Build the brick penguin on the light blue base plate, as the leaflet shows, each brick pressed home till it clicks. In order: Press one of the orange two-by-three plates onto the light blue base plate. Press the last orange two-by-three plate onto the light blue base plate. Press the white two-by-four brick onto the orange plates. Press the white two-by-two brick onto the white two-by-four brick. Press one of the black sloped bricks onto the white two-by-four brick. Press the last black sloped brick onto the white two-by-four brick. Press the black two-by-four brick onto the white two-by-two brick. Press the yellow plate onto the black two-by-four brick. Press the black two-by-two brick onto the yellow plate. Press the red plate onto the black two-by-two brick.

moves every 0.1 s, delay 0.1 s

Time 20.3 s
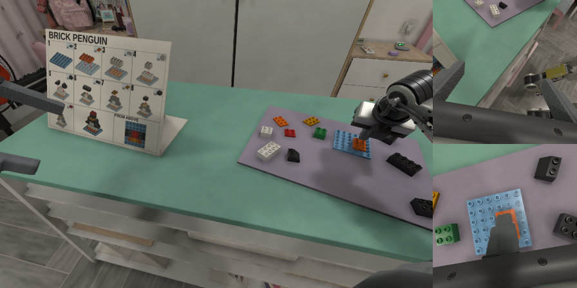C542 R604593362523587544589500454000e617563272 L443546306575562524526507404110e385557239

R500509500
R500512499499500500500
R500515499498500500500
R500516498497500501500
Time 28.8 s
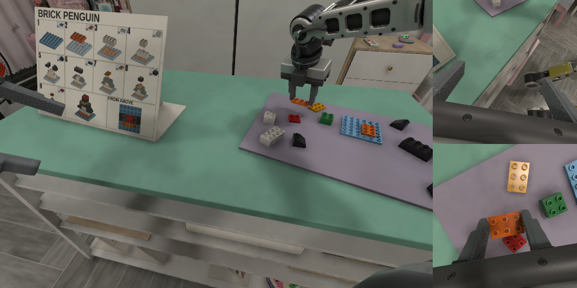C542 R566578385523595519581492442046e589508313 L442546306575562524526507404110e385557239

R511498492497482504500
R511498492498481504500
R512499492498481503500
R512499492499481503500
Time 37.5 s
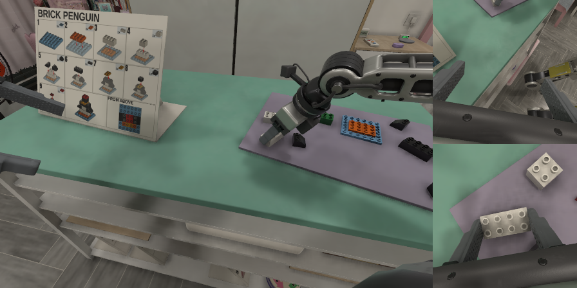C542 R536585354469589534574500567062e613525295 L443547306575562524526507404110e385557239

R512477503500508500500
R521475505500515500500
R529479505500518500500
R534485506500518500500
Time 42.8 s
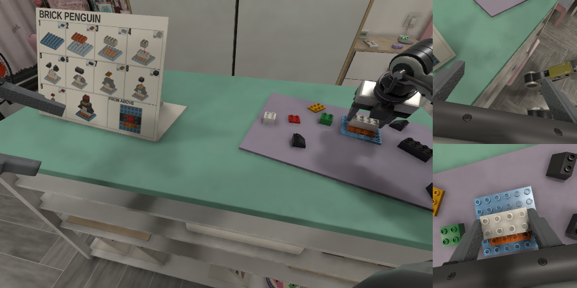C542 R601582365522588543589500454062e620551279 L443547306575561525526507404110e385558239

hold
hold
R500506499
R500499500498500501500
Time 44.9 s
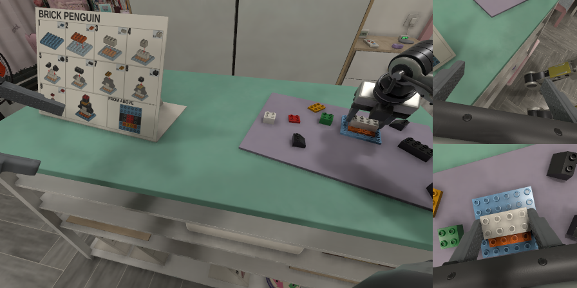C542 R602583365522588542589500454062e619551279 L443547306575561525526507404110e385557239

R500501500499500500515
R499500500500500500513
hold
hold
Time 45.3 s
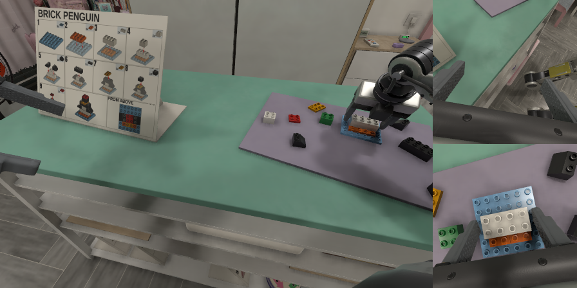C542 R601583365522588542589500454075e619551278 L443547306575562524526507404110e385557239

R500498500
R499488500
R495477501500499500474
R477475504500498500500
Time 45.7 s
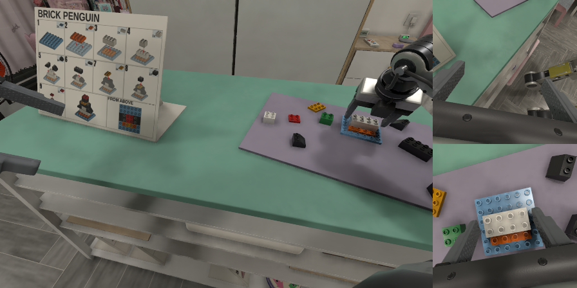C542 R601579365522588542589500454063e619550279 L443547306575562524526507404110e385557239

R459479508500497500500
R449487509500497499500
R447493510501496500500
R446499510501496500500e482450528
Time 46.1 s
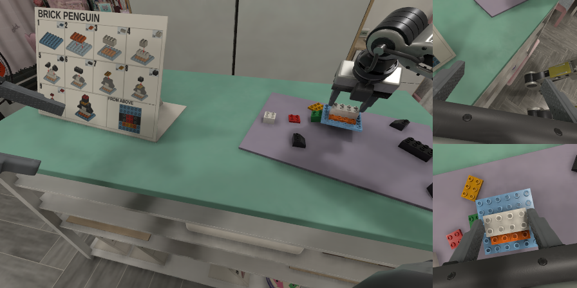C542 R580571369521587544591499459062e616530291 L443547306575562524526507404110e385557239

R446502509501496501500e475456530
R445505509500496501500e469462531
R446507510500496500500e464467532
R447511509500496500500
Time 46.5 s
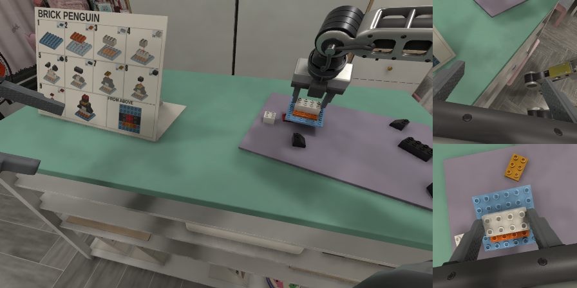C542 R557572373519587546593499464062e603512304 L443546306575562525526507404110e385557239

R452512509500496501500
R463515507500496502500
R475515506500497501500
R487511502500498501500
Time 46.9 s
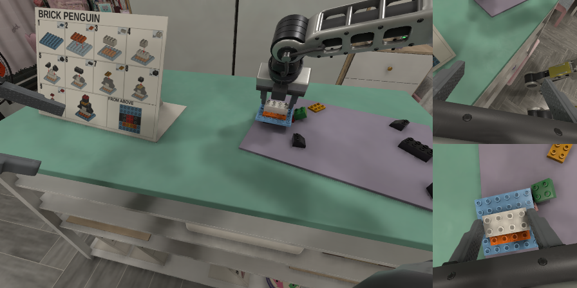C542 R540574376517586548595499468062e590506313 L442547306575562525526507404110e385558239

hold
hold
hold
R502499500
R507489499498500501500
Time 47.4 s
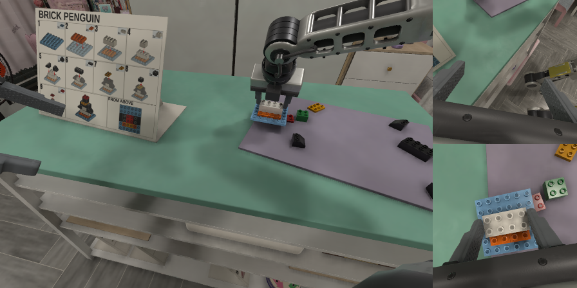C542 R539574376516586549595499469062e589506313 L443547306575562525526507404110e385558239

R526484497500502500500
R544487492501503500500
R553494491500503500500e542525472
R554497491500504499500
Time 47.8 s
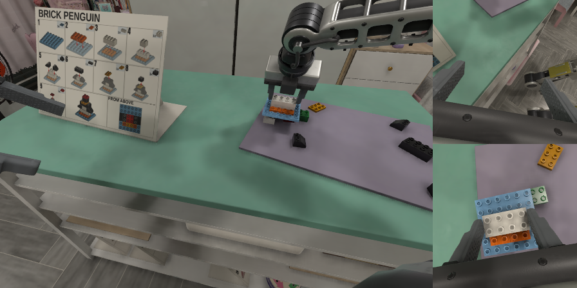C542 R552569373516587547594500467062e603511304 L442547306575562524526507404110e385557239

R554499491500504499500
R554500490501504499500
R554502490501504499500
R553503490500504499500
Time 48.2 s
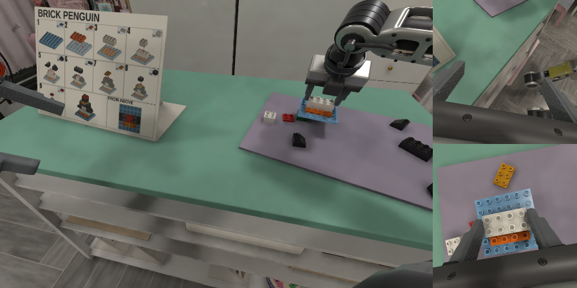C542 R573569370519586547593500462062e614524294 L442546306575562524526507404110e385557239

R551505491500504499500e510550474
R547507491500504499500
R538508493500504499500
R527506496500503499500
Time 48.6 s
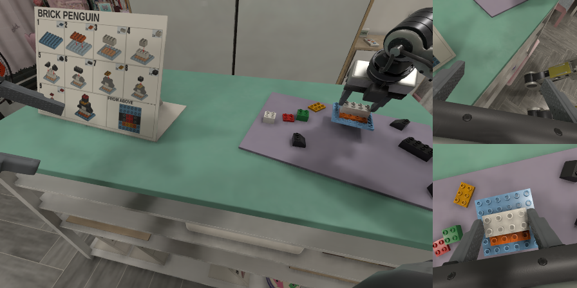C542 R596571365522586546590500457062e619548281 L442546306575562524526507404110e385557239

R514504498
hold
hold
hold
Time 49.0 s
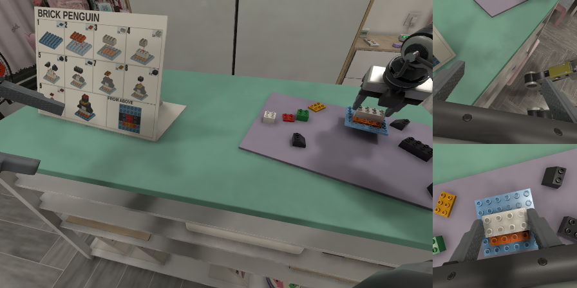C542 R601573365523586545589499455062e619550279 L443546306575562524526507404110e385557239

R500509499
R500517499
R500517500
R500512500
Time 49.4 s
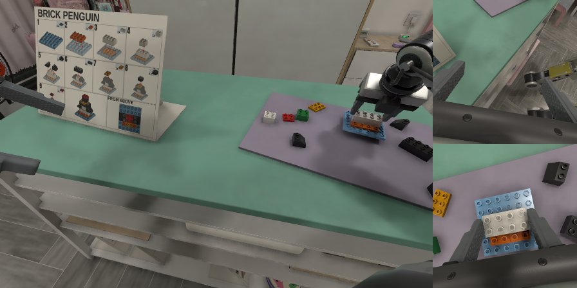C542 R601578364523586545589499455062e619552278 L443546306575562524526507404110e385557239

R500507500
R500503500500500500515
R500501500
hold
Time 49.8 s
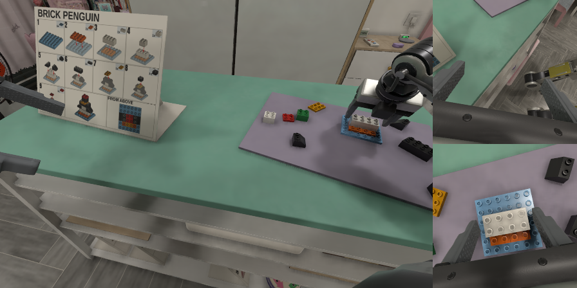C542 R601580365523586545589499455077e619553277 L443546306575562524526507404110e385557239

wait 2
R500496500
R499492500500499500500
R498487501500492500500
R495485502500484500500
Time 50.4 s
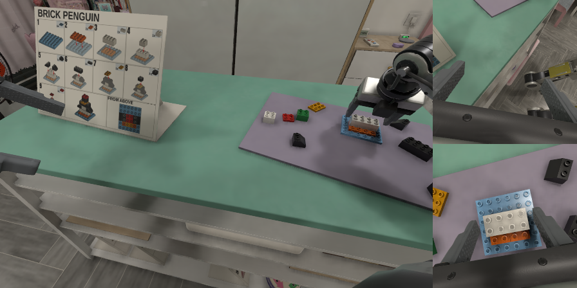C542 R601578364523586546590499457077e619553278 L443546306575562524526507404110e385557239

R491486504499481500500
R488488506499481500500
R485491507500481500500
R483494507500481500500
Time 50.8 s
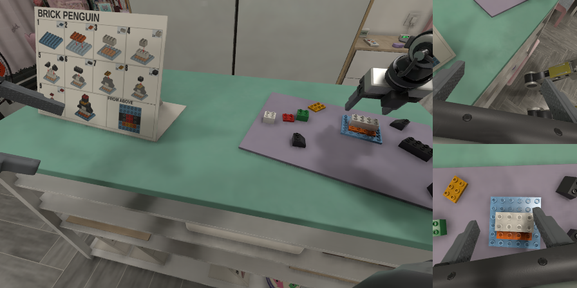C542 R597572366509586549599499484077e619552279 L443546306575562524526507404110e385557239

R483497507499480500500
R483498507499480500472
R482499507500481500500
R482500506500481500500
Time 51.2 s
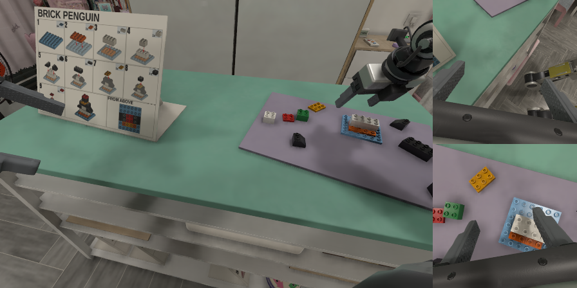C542 R589571369495587549599499513051e619549281 L443546306575562524526507404110e385557239

R483500506499481500500
R483501507499481500500
R483501507500480500500
R483502506500480500500
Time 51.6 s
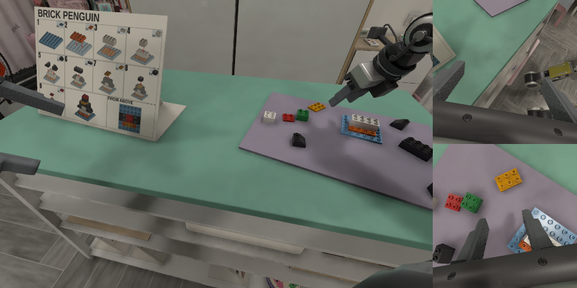C542 R581571372481587545591499541049e618543285 L443546306575562524526507404110e385557239

R483503505500481500500
R483503505499481500500
R483504505499481500500
R484505506500481500500
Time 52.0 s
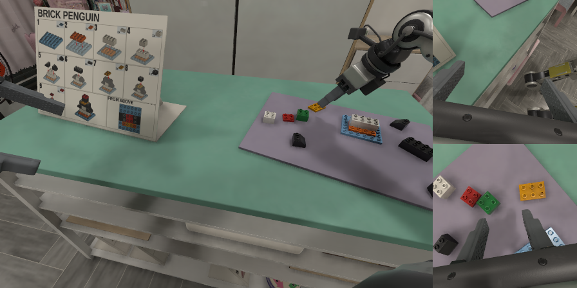C542 R575572374470588538577499563049e618536288 L443546306575562524526507404110e385557239

R484505505500481500500
R484505505500480500500e488475517
R485506504499480500500e486480518
R487507503499481500500
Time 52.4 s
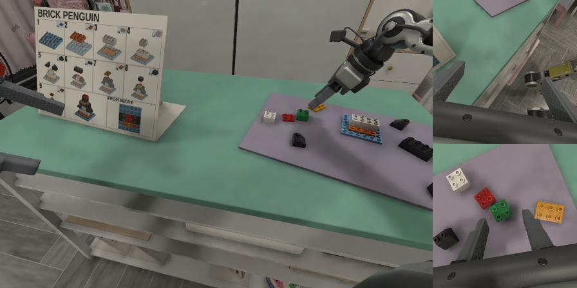C542 R567575377460588525552499585049e612522296 L443546306575562525526507404110e385557239

R490506502500483500500
R493505501500486500500
R497503501500492500500
hold
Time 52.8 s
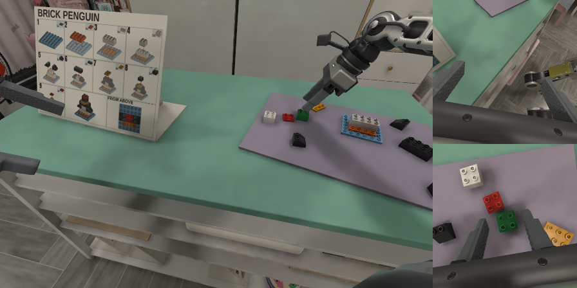C542 R563577378456588515531500595049e607519301 L442546306575562524526507404110e385557239

R500499500
hold
R500502500
R501511499
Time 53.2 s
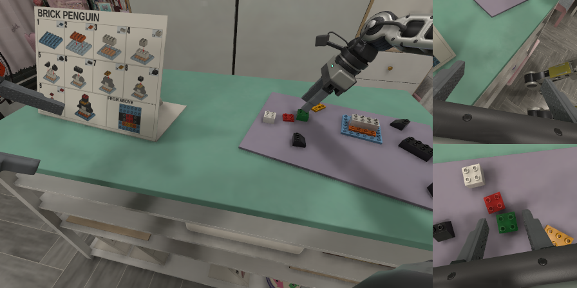C542 R563577378456588515531500595049e607519301 L443546306575562524526507404110e385557239

R501520499
R501520499
R500514500
R500507500
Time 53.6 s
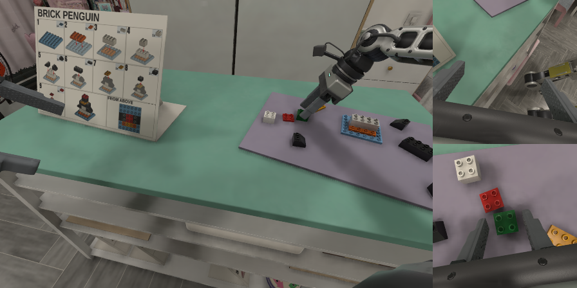C542 R563584377456588515531500595049e607520302 L443546306575562524526507404110e385557239

hold
R500500500500501500500
R500500500500501500486
hold
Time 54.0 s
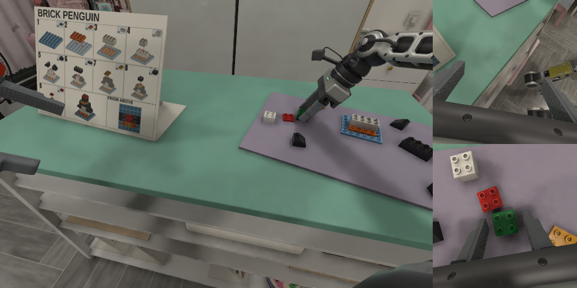C542 R563585378456588515532500595046e607520302 L443546306575562524526507404110e385557239

hold
hold
R500500500500500500465
hold
